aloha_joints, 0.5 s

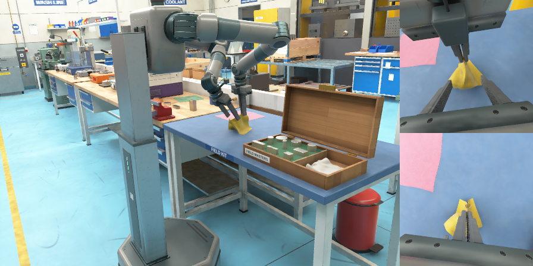R joints 85 18 -121 109 66 -62 -82, 513 -54 101, 11 1 -99, 4 -100 0, 4. L joints 79 -9 -132 118 -143 91 -34, 432 -57 96, 58 2 -82, 4 -100 0, 82. Torso joints 920. Base. Camera -630 -1523 566, 48 83 -30, 86 -51 -5
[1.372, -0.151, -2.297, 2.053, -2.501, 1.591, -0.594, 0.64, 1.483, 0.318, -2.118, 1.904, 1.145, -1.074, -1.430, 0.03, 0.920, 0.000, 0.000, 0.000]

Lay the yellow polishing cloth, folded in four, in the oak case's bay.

[1.380, -0.139, -2.264, 2.049, -2.449, 1.540, -0.630, 0.60, 1.471, 0.330, -2.112, 1.820, 1.292, -1.043, -1.583, 0.00, 0.920, 0.000, 0.000, 0.000]
